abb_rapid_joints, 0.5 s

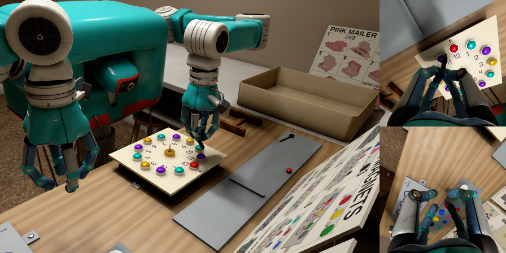R joints 73 84 -49 123 -75 98 -107, 381 -327 138, -1 0 -100, 96 -27 -1, 31, tips 0 -22 123, 22 0 123, 0 22 123, -22 0 123. L joints 98 24 -70 91 -86 93 13, 415 -19 97, 1 0 -100, 26 -96 0, 2, tips 0 6 121, 9 0 122, 0 -10 122, -9 0 122. Torso joints 310. Base. Camera 735 -515 419, -51 73 -46, 80 60 6
T_ROB_R: MoveAbsJ [72.8,84.4,-48.5,122.8,-75.5,97.9,-106.6], vmax, fine, tool0;
T_ROB_R: g_MoveTo 30.8;
T_ROB_R: Set_thumb [0.0,-22.3,123.1];
T_ROB_R: Set_index [22.2,0.0,122.9];
T_ROB_R: Set_middle [0.0,21.9,123.2];
T_ROB_R: Set_ring [-22.1,0.0,123.4];
T_ROB_L: MoveAbsJ [98.1,23.6,-69.7,91.4,-86.0,93.4,13.1], vmax, fine, tool0;
T_ROB_L: g_MoveTo 2.0;
T_ROB_L: Set_thumb [0.0,5.8,121.2];
T_ROB_L: Set_index [9.0,0.0,122.1];
T_ROB_L: Set_middle [0.0,-9.7,122.3];
T_ROB_L: Set_ring [-8.6,0.0,121.5];
Set_torso [310.4];
Set_base [0.0,0.0,0.0];

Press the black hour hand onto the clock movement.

T_ROB_R: MoveAbsJ [72.9,84.4,-48.5,122.8,-75.5,97.9,-106.5], vmax, fine, tool0;
T_ROB_R: g_MoveTo 30.9;
T_ROB_R: Set_thumb [0.0,-21.8,123.2];
T_ROB_R: Set_index [21.7,0.0,122.9];
T_ROB_R: Set_middle [0.0,21.8,123.2];
T_ROB_R: Set_ring [-22.2,0.0,123.4];
T_ROB_L: MoveAbsJ [99.2,18.3,-68.9,95.4,-86.3,93.8,-22.3], vmax, fine, tool0;
T_ROB_L: g_MoveTo 0.0;
T_ROB_L: Set_thumb [0.0,-8.6,110.7];
T_ROB_L: Set_index [-15.9,0.0,103.8];
T_ROB_L: Set_middle [0.0,16.2,104.0];
T_ROB_L: Set_ring [14.7,0.0,104.3];
Set_base [0.1,0.0,0.0];
